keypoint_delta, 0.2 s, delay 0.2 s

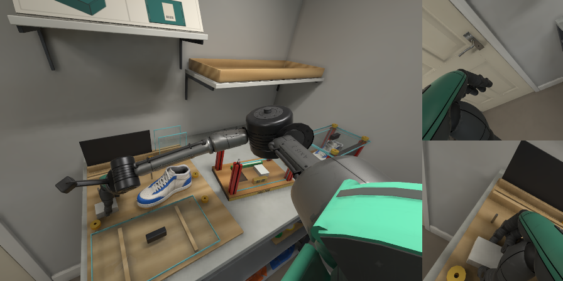R -274 462 345, -21 97 -12, -54 -1 84, 23, tips 15 20 125, 15 72 126, 6 43 74, -10 40 66, -21 39 60. L -470 123 8, 0 100 0, 66 0 -75, 96, tips 15 12 123, 21 -106 124, 4 -106 125, -13 -107 122, -28 -104 102. Base. Head -42 26. Camera 493, 5 52 85, 100 -9 0

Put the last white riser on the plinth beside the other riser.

R507473505493500512509501483t501514498i502487497m500500495r500500495l501501495 L500500500 B500500500
